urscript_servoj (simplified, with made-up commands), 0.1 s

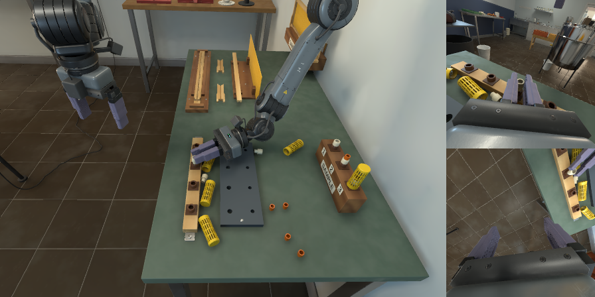R joints 11 -6 -41 99 8 -112 34, 391 36 221, 0 0 -100, 0 100 0, 94. L joints -10 50 -59 79 24 41 -145, 300 229 63, 65 -74 -19, -75 -66 0, 16. Torso joints 655. Base. Camera 732 436 576, -67 -20 -71, -31 95 3
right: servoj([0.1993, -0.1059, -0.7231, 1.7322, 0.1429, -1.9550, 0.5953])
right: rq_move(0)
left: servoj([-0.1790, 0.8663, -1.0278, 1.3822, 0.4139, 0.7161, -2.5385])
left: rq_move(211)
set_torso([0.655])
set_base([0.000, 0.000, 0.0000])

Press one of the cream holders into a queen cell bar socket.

right: servoj([0.1984, -0.1054, -0.7235, 1.7331, 0.1430, -1.9551, 0.5955])
left: servoj([-0.1756, 0.8552, -1.0357, 1.3592, 0.4096, 0.7141, -2.5467])
left: rq_move(255)
